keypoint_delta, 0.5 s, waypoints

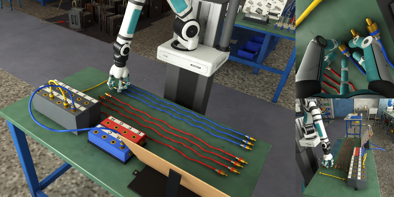R -122 775 1216, -10 99 7, 80 12 -59, 42, tips 0 -29 147, 27 -9 146, 17 23 147, -17 23 147, -28 -9 147. Base. Camera 798, 4 57 82, 100 -6 0

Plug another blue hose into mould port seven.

R499504502504501497497500503t500500500i501500500m500500500r500500500l500499500
